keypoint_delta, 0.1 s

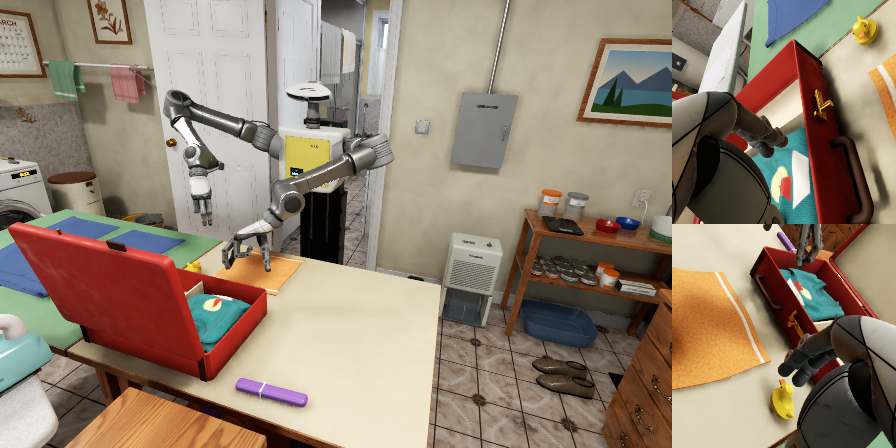R -456 513 1200, 0 100 0, 32 0 -95, 83, tips 10 1 134, 25 101 136, 7 100 135, -11 43 71. L -235 534 896, -5 96 -27, 100 5 -1, 99, tips 9 7 134, 25 -109 136, 7 -107 135, -11 -44 72. Base. Camera 1497, 2 40 92, 100 -4 0

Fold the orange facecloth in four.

R510502504508501484493500513t502509500i500490500m500490500r500500500 L506500511487500510519501496t502490500i500507500m500510500r500500500 B500500500
